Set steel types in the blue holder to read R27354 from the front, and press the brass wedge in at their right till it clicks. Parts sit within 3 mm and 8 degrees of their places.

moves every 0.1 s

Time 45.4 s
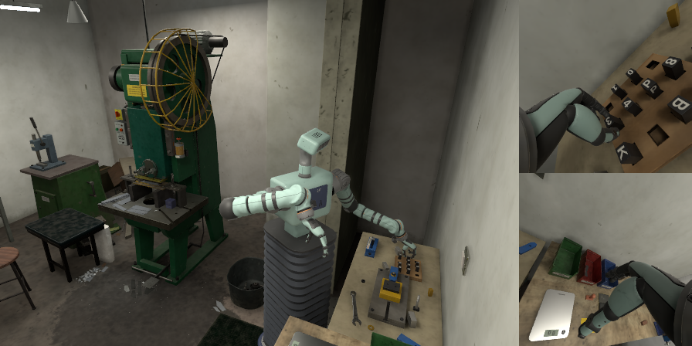C521 R554677509500600500554499416081t513490603i518589604m503590605e472656546 L721793656500600500407500536011t512477604i513444605m505464562e644737711

Lt500496500i500504500
hold
Lt500497500i500504500
hold
Lt501497499i501504499
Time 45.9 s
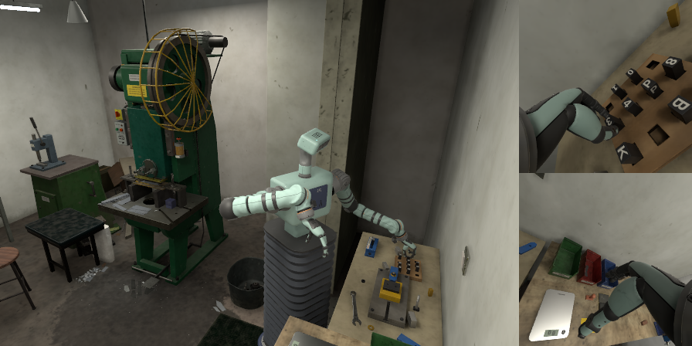C521 R554677509500600500554499416081t513490603i518589604m503590605e472656546 L721793656500600500407500536006t513474604i513447605m505464562e644737711

Lt501492497i502509497m500500498
Lt501488496i502512496m500500497
L500500500500499501500
L500495500m500500497
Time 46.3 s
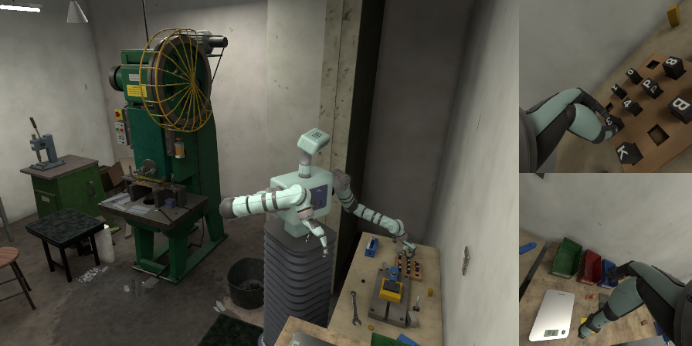C521 R554677509500600500554499416081t513490603i518589604m503590605e472656546 L722793656500600500406499535004t513473604i513449605m505463559e644737711

L499487500500500500500
L499478500m500500497
L499471501500501500500
L498471503500504500500
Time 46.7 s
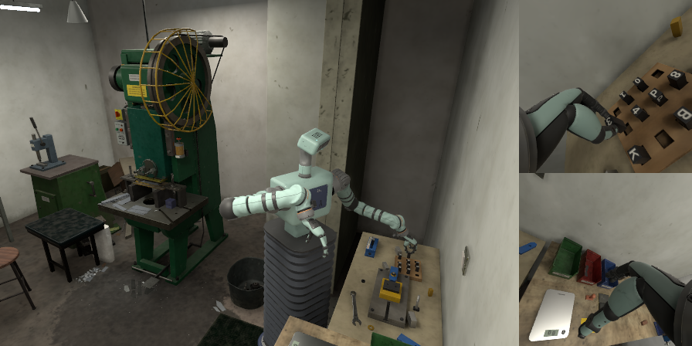C521 R554677509500600500554499416081t513490603i518589604m503590605e472656546 L721784656500600500407499536004t513473604i513449605m505463556e645734714

L495476505500510500500m500500498
L490487509500523500500
L485497514500534501500
L481502518500541501500m500499498e507461529
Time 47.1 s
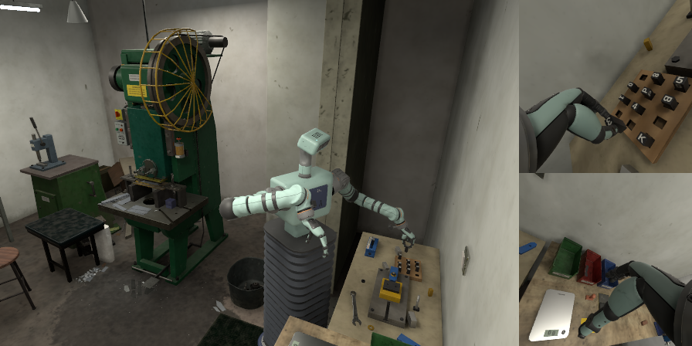C521 R554677509500600500554499416081t513490603i518589604m503590605e472656546 L717777659500600501423499564004t513473604i513449605m505463555e648723725

L480503520499544501500e506468520
L481503520499545501500e504480511
L481503519499545500500e504492503
L480503519499546500500e505498498
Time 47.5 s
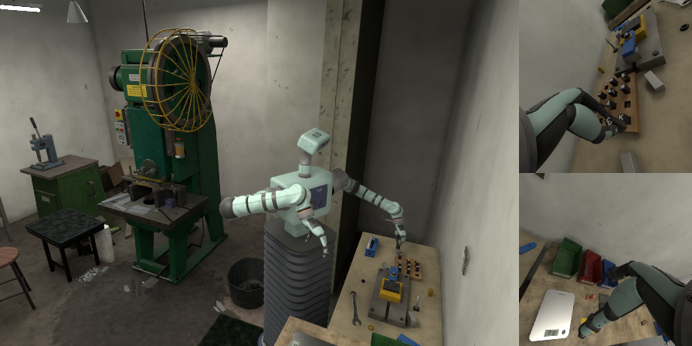C521 R554677509500600499554499416081t513490603i518589604m503590605e472656546 L709778668500600501481499598005t513473604i513449605m505462553e649714730

L480503519499546501500
L480502518500545501500
L480503518500545501500
L480503519500546501500
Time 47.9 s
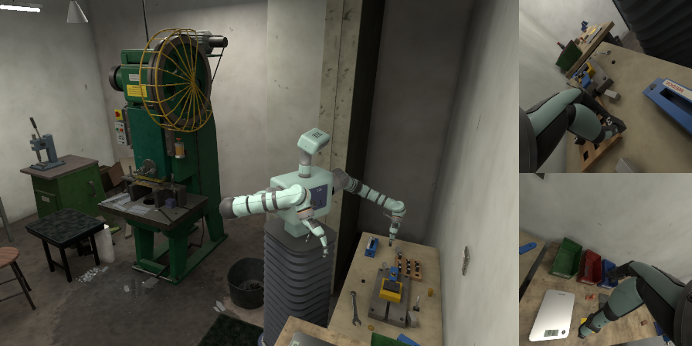C521 R554677509500600499554499416081t513490603i518589604m503590605e472656546 L700779676500600500548500588005t513473604i513449605m505462553e654712728

L480503520500546501500
L480503520501545500500
L480503519501545500500
L479503519500546501500
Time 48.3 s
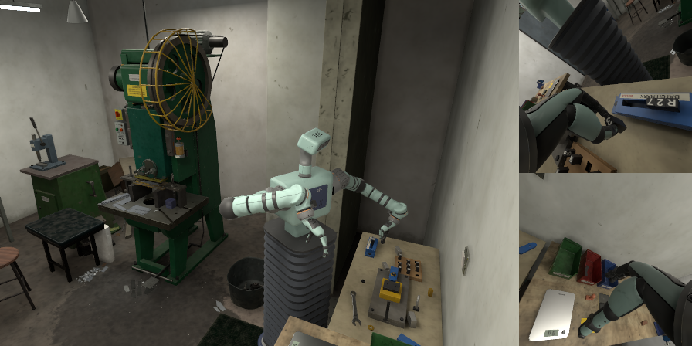C521 R554677509500600499554499416081t513490603i518589604m503590605e472656546 L691780685500600500593500537005t513473604i513449605m505462553e658709726

L480503519500546501500
L480503518501543501500
L482503516501539500500
L487503512500529500500e495500505
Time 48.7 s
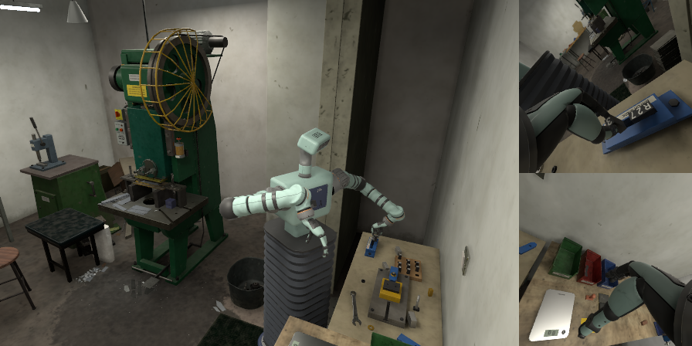C521 R554677509500600499554499416081t513490603i518589604m503590605e472656546 L683781693500600500596500472005t513473604i513449605m505462553e658707728

L492502508500518501500t502489497e496501503
L495501504501509500500
hold
hold
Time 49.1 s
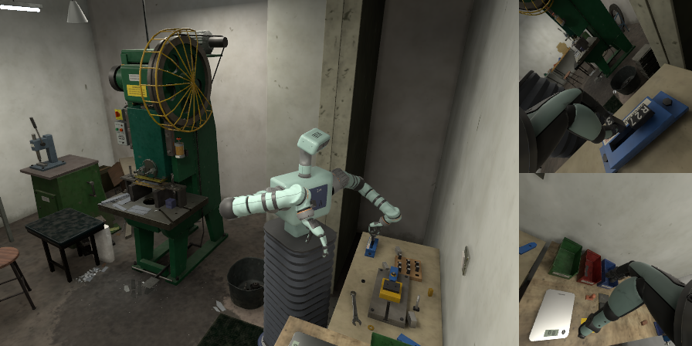C521 R554677509500600499554499416081t513490603i518589604m503590605e472656546 L681781695500600501590500456005t513473604i513449605m505462553e656707729

hold
hold
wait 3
L500507500
L500513500
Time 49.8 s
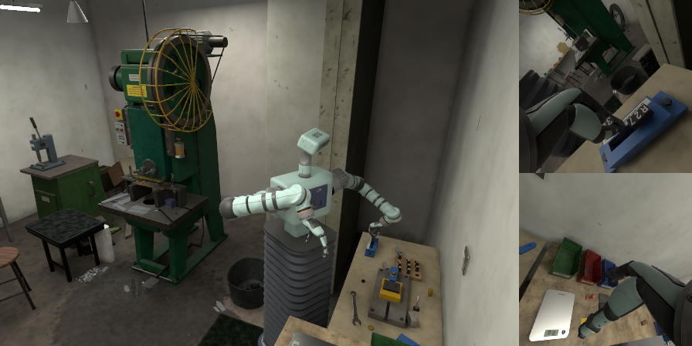C521 R554677509500600499554499416081t513490603i518589604m503590605e472656546 L681782695500600501590500456005t513473604i513449605m505462553e656708728

L499515500
L500516500500500500500
L500516501
L500514503
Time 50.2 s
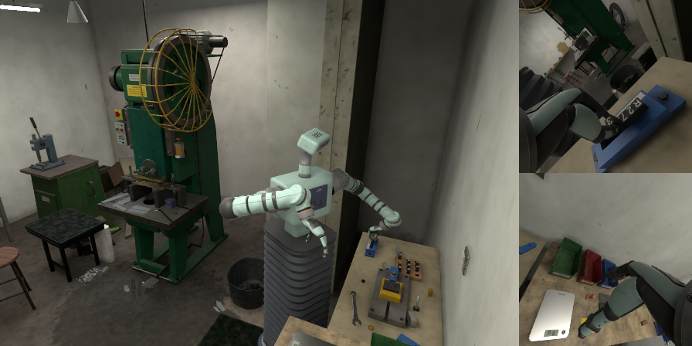C521 R554677509500600499554499416081t513490603i518589604m503590605e472656546 L681789695499600501590501456005t513473604i513449605m505462553e655714726

L500512502500500500500
L500509501
L500505501
hold
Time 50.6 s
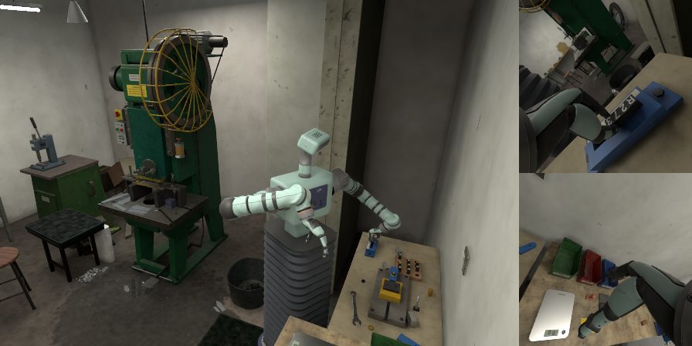C521 R554677509500600499554499416081t513490603i518589604m503590605e472656546 L681793695499600501590501456005t513473604i513449605m505462553e654717724

hold
Lt501494498i501505498
Lt500499500i500500501
Lt500501500i500499500
Lt500502500i500499500
Lt500502500i500498499
hold
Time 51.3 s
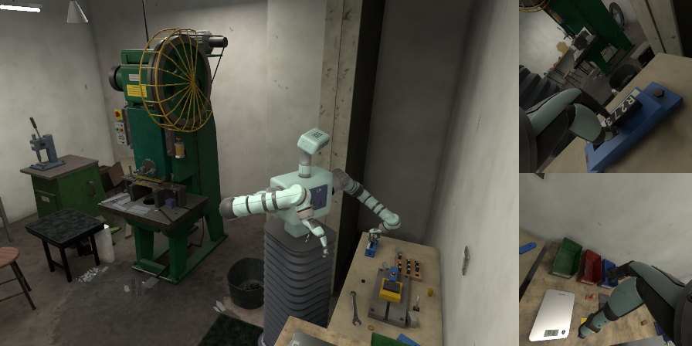C521 R554677509500600499554499416081t513490603i518589604m503590605e472656546 L681792696499600501590501456008t513475604i513446605m505462553e654717725

Li500499500
Lt500501500m500501502
L500498500t500502500i500499500m500500505
L500492500i500499500m500500505
L500484499500499500500m500500506
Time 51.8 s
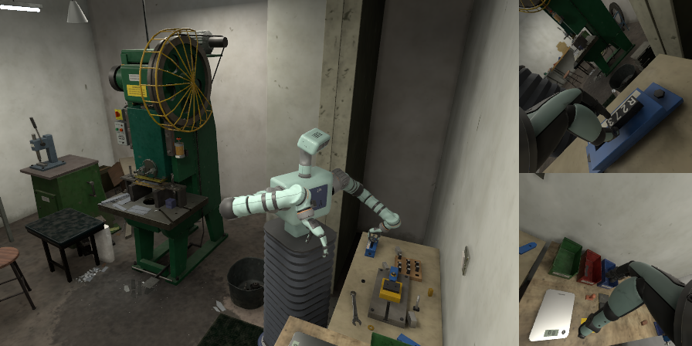C521 R554677509500600499554499416081t513490603i518589604m503590605e472656546 L681791695499600501590501457011t513477604i513445605m505463557e655715725

L500477497500497500500i499499500e505482508
L502479489500491500500m500501503
L506488477500483501500m500500502
L509495466500474501500
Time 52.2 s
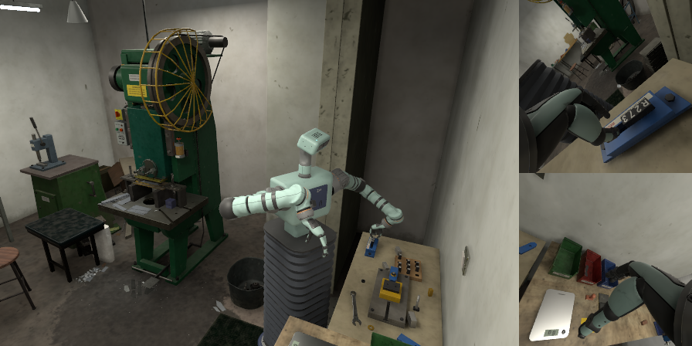C521 R553677509501600499554499416081t513490603i518589604m503590605e472656546 L683782690499600501595501470011t513477604i512444605m505464561e659709725

L512498456499467500500
L514499451499463500500m500500501
L514500449499461500500e506515483
L513500448499461500500e502517484
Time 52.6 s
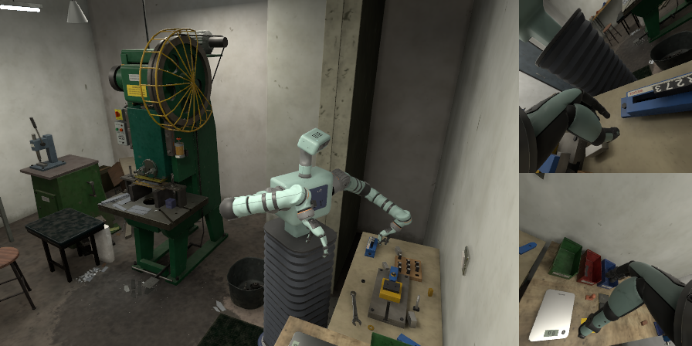C521 R554677509500600500554499416081t513490603i518589604m503590605e472656546 L689781669499600500597501524011t513477604i512444605m505464562e664714718

L513499448500461499500e500516486
L513499449500461499500
L513500449499461499500
L513500453499464499500
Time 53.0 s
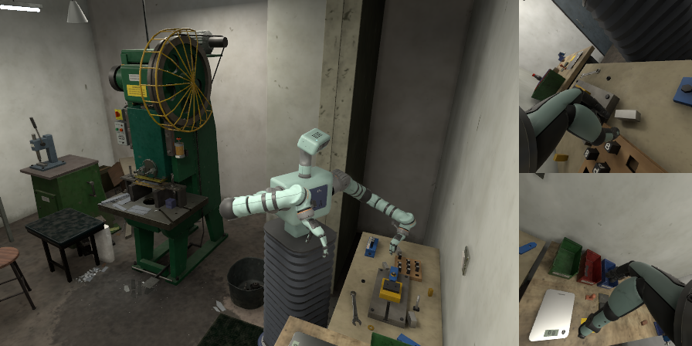C521 R554677509500600499554499416081t513490603i518589604m503590605e472656546 L694781646499600500567500574011t513477604i512444605m505464562e664721711

L511500459499469499500
L507500469499476499500
L505500480499484499500
L502501490499492499500
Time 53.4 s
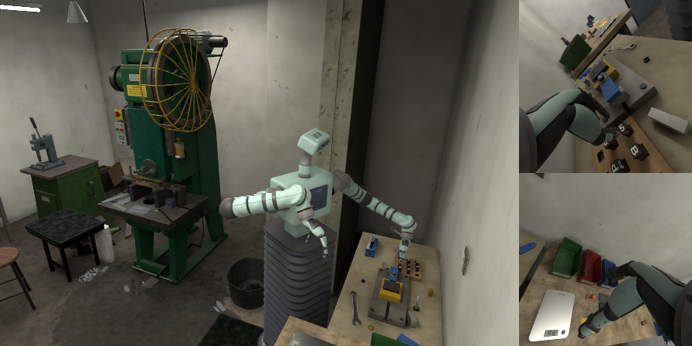C521 R554677509500600500554499416081t513490603i518589604m503590605e472656546 L698780632499600500535500594011t513477604i512444605m505464562e664724707

L500501497499497499500
hold
hold
hold
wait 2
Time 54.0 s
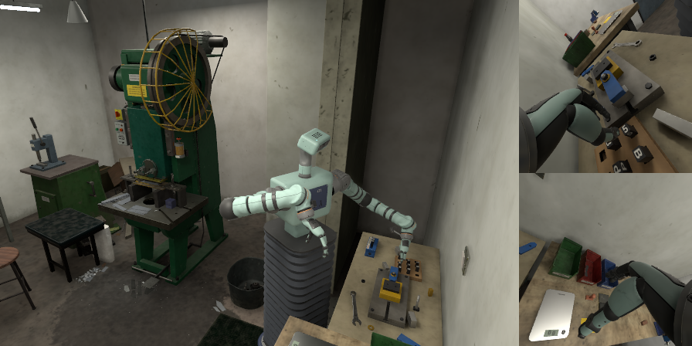C521 R554677509500600500554499416081t513490603i518589604m503590605e472656546 L699780631500600499533501594011t513477604i512444605m505464562e663725707

L500508501501500500500
L500516501
L499522500
L499525500
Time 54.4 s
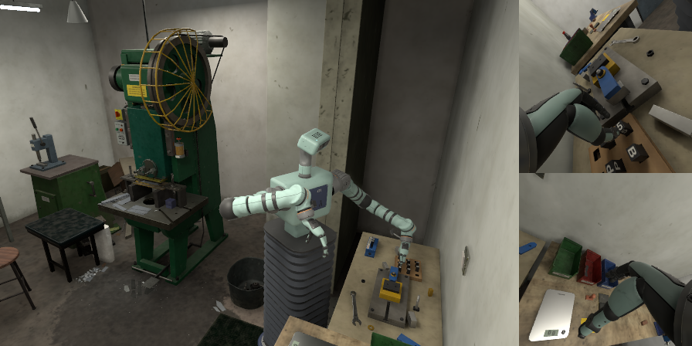C521 R554677509500600500554499416081t513490603i518589604m503590605e472656546 L699786631500600500533500594011t513477604i512444605m505464562e662727704

L500522500
L500516501
L499508501
hold
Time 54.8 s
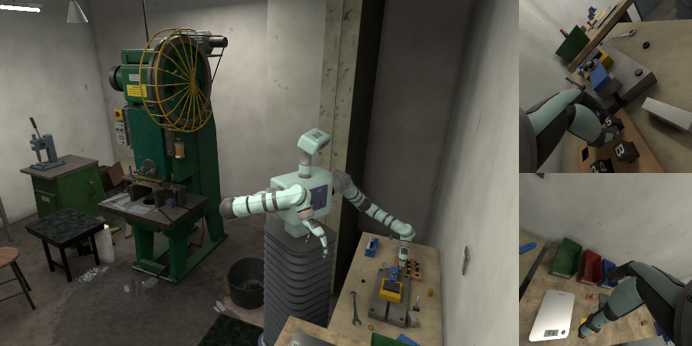C521 R554677509500600500554499416081t513490603i518589604m503590605e472656546 L699793631500600500533500594011t513477604i512444605m505464562e661730702

hold
L500501500t500499500i500501500
Lt500496501i500504501
hold
Lt500496500i501505500
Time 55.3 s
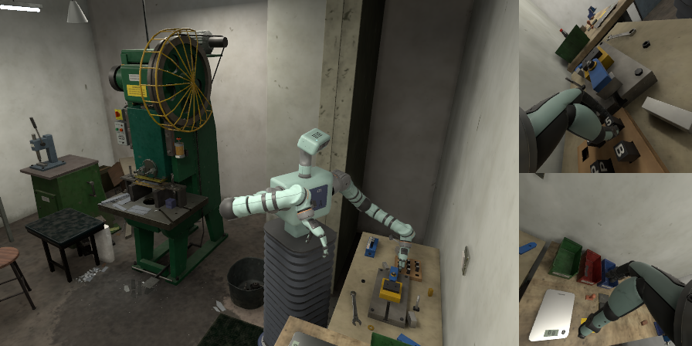C521 R554677509500600500554499416081t513490603i518589604m503590605e472656546 L699793630500600500533500594008t513475605i513446606m505464562e661730701

Lt500496499i501505499
Lt501492497i502509497m500500498
L499499501t501487496i502513496m500500497
L499494501
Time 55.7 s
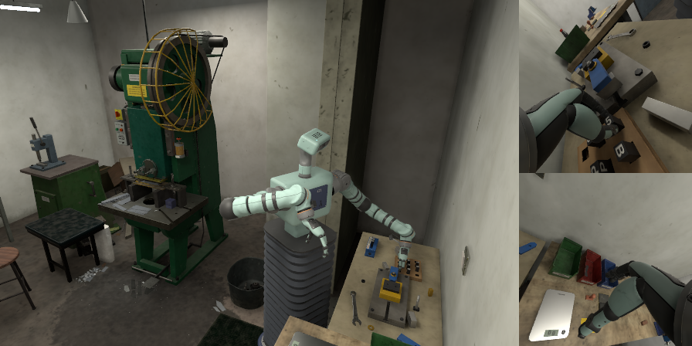C521 R554677509500600500554499416081t513490603i518589604m503590605e472656546 L699793630500600500533500594004t513473604i514449605m505463561e661730702

L500487501t501487496i502513495m500500497
L500477501
L499470501t501488496i501512496m500500497
L497471505501497500500i501511496e502487515
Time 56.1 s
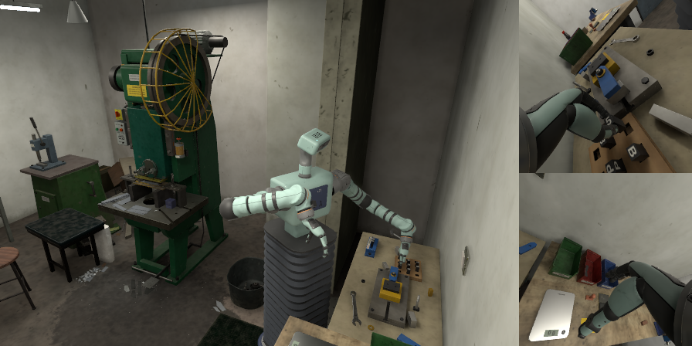C521 R554677509500600500554499416081t513490603i518589604m503590605e472656546 L699783631500600500533500595004t513473604i513449605m506463558e663726706

L496477511500493500500e496489520
L492489523500485500500i502512496m500500497e484491530
L488499536500476500500
L484504547499468500500
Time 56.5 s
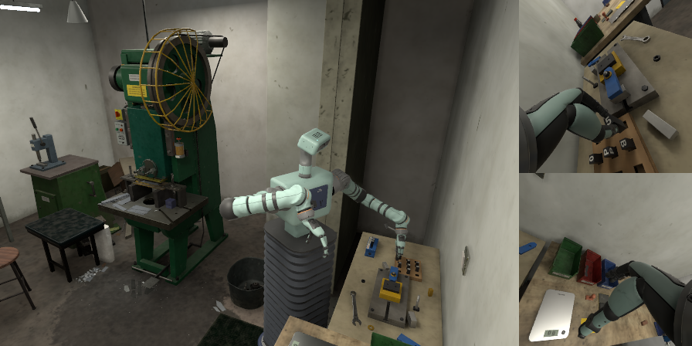C521 R554677509500600500554499416081t513490603i518589604m503590605e472656546 L696777640500600501510499600004t513472604i513449605m506463555e656722719

L482505554499464500500m500499498
L481505557500462500500e436497538
L481505557500461500500e428502528
L481505557500460500500e425504517
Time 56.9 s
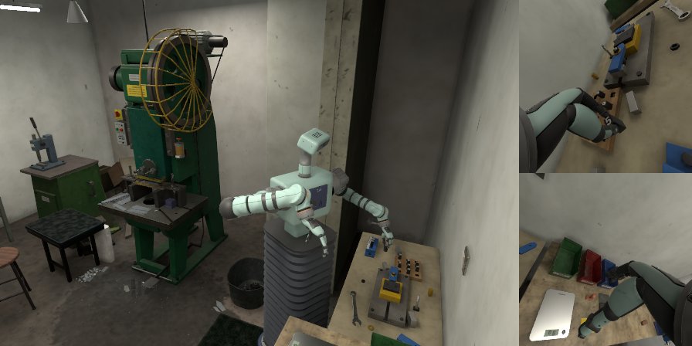C521 R553677509501600499554499416081t513490603i518589604m503590605e472656546 L688779665500600500454500589004t513472604i513449605m506462553e628720736

L481506555501461500500e426506505
L484506549501466500500e436506495
L487505540501472500500e449506490
L490505527501481500500e466505490
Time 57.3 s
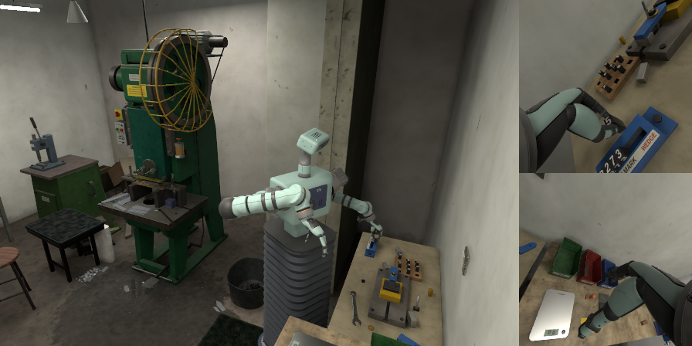C521 R553677509501600499554499416081t513490603i518589604m503590605e472656546 L681780687501600500415501553004t513472604i513449605m506462553e600722736

L494505516501489500500
L498503507500495501500
hold
hold
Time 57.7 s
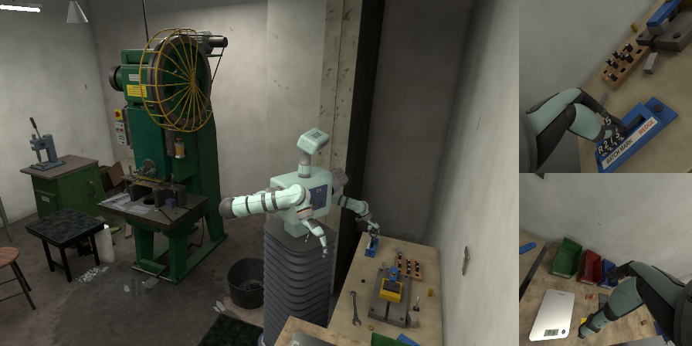C521 R553677509501600499554499416081t513490603i518589604m503590605e472656546 L679781692500600500410500544004t513472604i513449605m506462553e595723734

L500502500501500500500
Lt502489497
L500501499
hold
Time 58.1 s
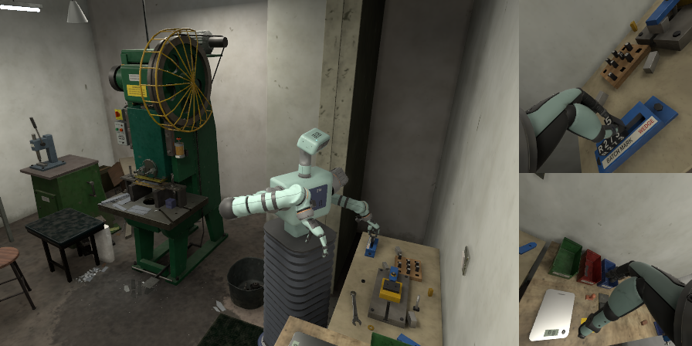C521 R553677509501600499554499416081t513490603i518589604m503590605e472656546 L679781692500600501410500544005t513473604i513449605m506462553e595723734

hold
Lt501489497i502510497
hold
Lt501490497
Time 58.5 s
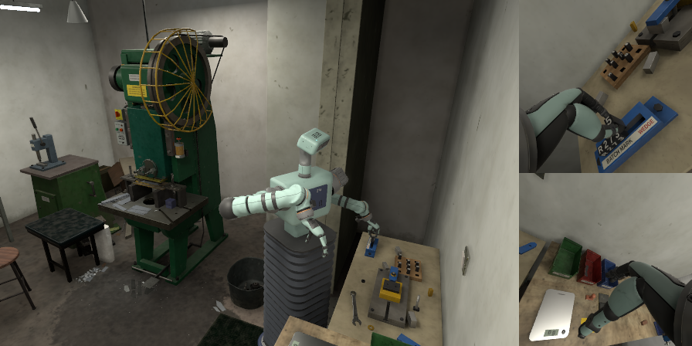C521 R553677509501600499554499416081t513490603i518589604m503590605e472656546 L679781691500600501410500544005t514472604i513449605m506462553e595724734

Li501510497
Lt501491497
Lt501492497i501509497
hold
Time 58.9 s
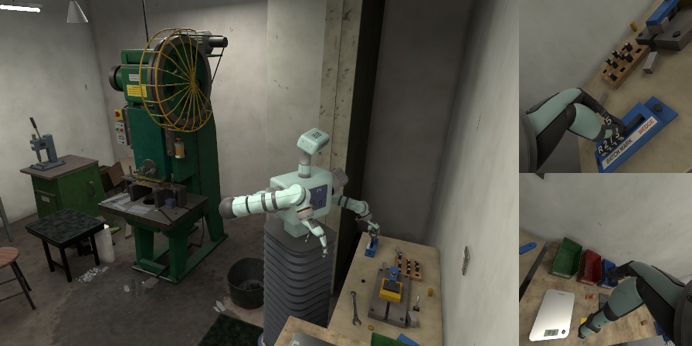C521 R553677509501600499554499416081t513490603i518589604m503590605e472656546 L679781691500600501410500544005t514472604i513448605m506462553e595724734

L501501499t500492498
L502501499t501490497i502510497
Lt501487496i502512496
hold
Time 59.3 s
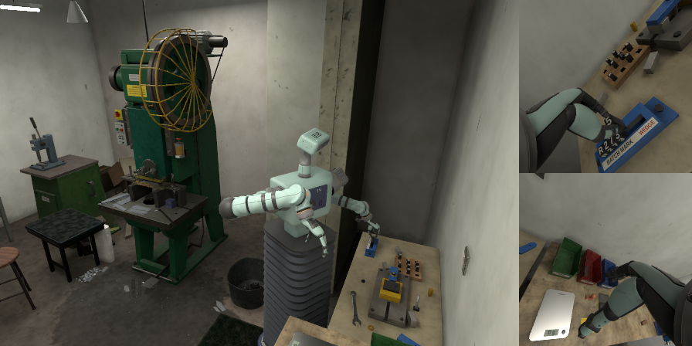C521 R553677509501600499554499416081t513490603i518589604m503590605e472656546 L680781691500600501410500544005t513473604i514449605m506462553e595724734

hold
L500507500499501499500t501488496
L501514500498501498500
L501516501498501499500
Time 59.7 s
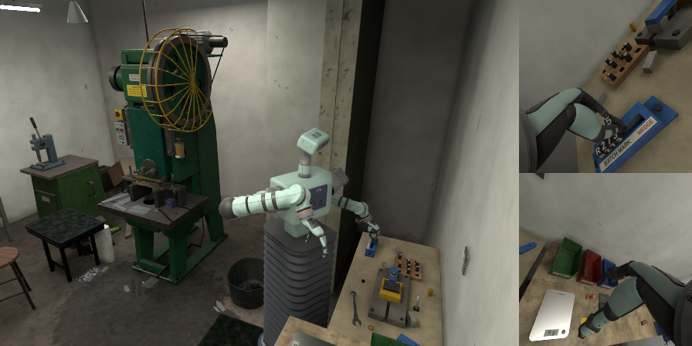C521 R553677509501600499554499416081t513490603i518589604m503590605e472656546 L680784691501600499411502545004t513472604i513449605m506462553e595724733

L501517501
L501516501499500499500
L502515503
L501516503
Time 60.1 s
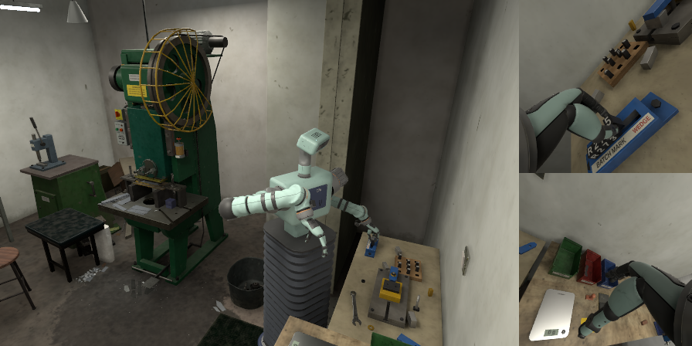C521 R553677509501600500554499416081t513490603i518589604m503590605e472656546 L680789692503600497411504545005t513474604i514450605m506462553e596725732

L501517503t501486496i502512496
L503516502
Lt501481495i501507498
hold
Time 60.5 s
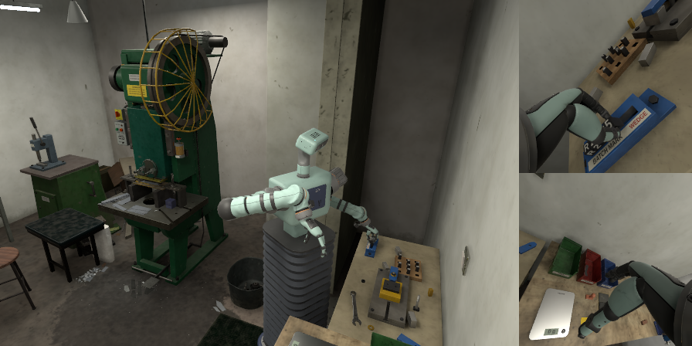C521 R552677509501600499554499416081t513490603i518589604m503590605e472656546 L680791692503600497411504545006t513476605i514452604m506462553e596726732

Lt500485496i501511496
Lt501488497i502513495
hold
Lt500494498i501506498
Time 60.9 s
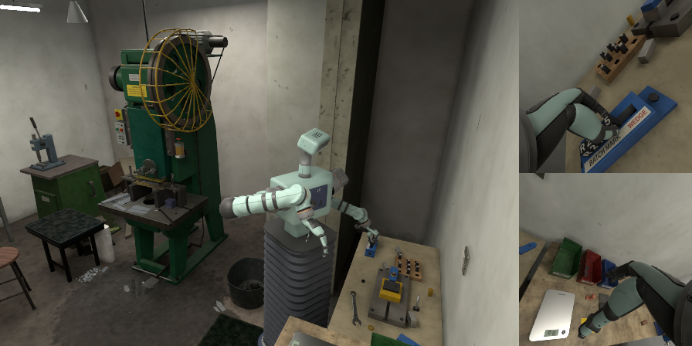C521 R553677509501600499554499416081t513490603i518589604m503590605e472656546 L680793692502600498411503545006t513475605i514451605m506462553e596727732

Lt500499500i499500500
Lt500501500i499499500
Lt500501500i500499500
Lt500502500i500498500
